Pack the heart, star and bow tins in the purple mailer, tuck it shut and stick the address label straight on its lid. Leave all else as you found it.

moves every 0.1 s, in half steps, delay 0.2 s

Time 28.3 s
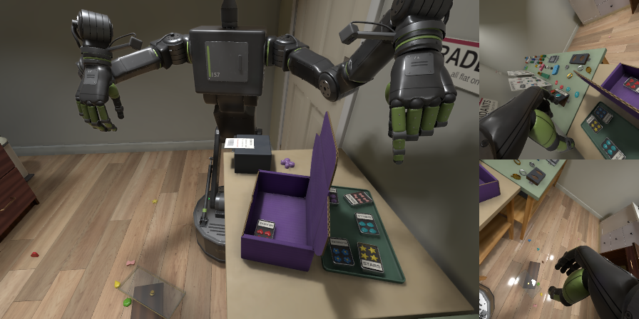C535 R417568395503597524487524404036t515521624i521572625m504572625r488573622l472575609e378556457 L571555334518598491541501591052t515499625i515408626m506456574r490460566l479461560e572549421

L507602471501504502500
L502606480501504502500
L501604489
L501600494500502500500
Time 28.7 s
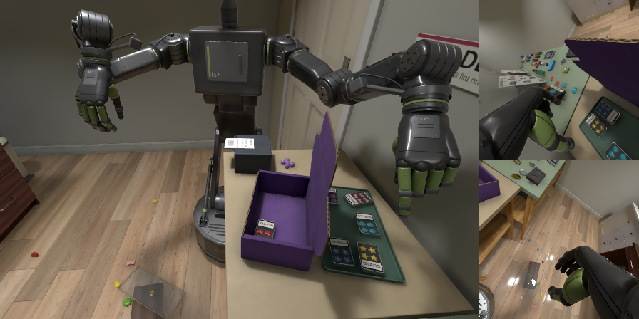C535 R416568395503597524487524404036t515521624i521572625m504572625r488573622l472575609e378556457 L573577327516598492543500590052t515499625i515408626m506456574r490460566l479461560e571555421

L497592497
L497582500
L498562501500500500500
L500544503
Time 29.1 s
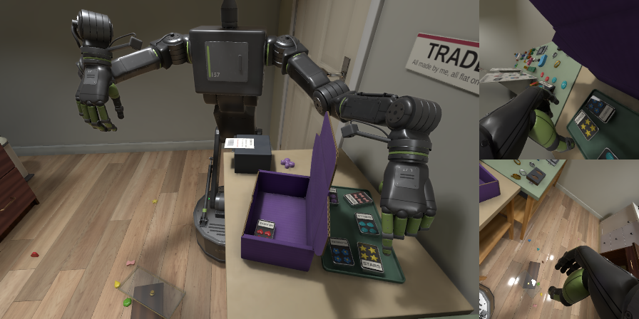C535 R416568395503597524487524404036t515521624i521572625m504572625r488573622l472575609e378556457 L573598325516598492544500590052t515499625i515408626m506456574r490460566l479461560e570563423

L500524503
L498512504
hold
hold
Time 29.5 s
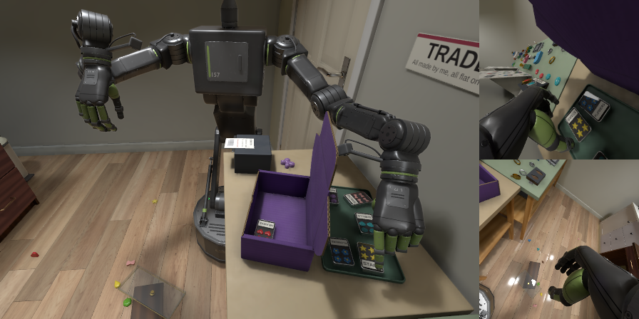C535 R416568395503597524487524404036t515521624i521572625m504572625r488573622l472575609e378556457 L573605325516598492544500590052t515499625i515408626m506456574r490460566l479461560e569565423

L500496503
hold
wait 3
L499496506
hold
